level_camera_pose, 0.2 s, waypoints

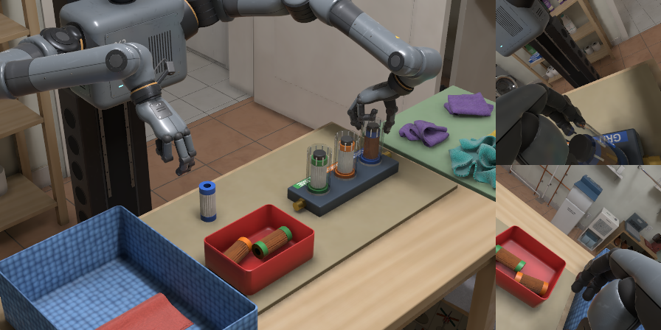R -158 912 1441, 0 100 0, 65 0 -76, 48, tips 17 14 123, 26 79 125, 6 79 125, -13 40 67. L 301 1013 1761, 0 100 0, 92 0 -40, 50, tips 14 -12 123, 26 -78 125, 6 -79 125, -13 -40 64. Base. Camera 1990, 0 54 84, 100 1 0
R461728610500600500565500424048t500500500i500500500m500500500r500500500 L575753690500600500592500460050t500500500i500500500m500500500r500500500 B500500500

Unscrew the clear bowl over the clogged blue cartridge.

Ri500501500r500500499 L575753690500600500600500496035t507461490i499520496m500520493r500500497
